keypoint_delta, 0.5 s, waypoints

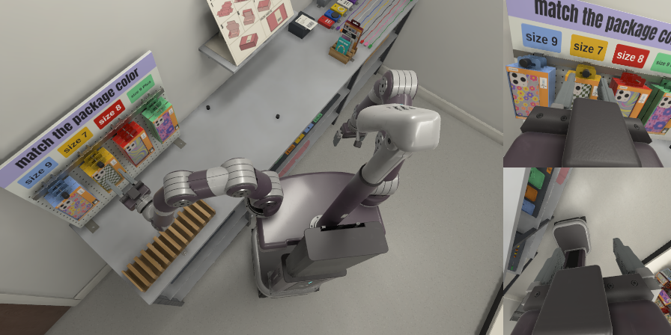R 447 1220 689, 0 100 0, 99 0 11, 94. L -453 1039 431, -76 -20 62, 63 0 78, 44. Base. Camera 1435, 2 91 42, 100 -2 0

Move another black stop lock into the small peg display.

R500500500500500499500500499 L501499499500500500500500500 B546451499
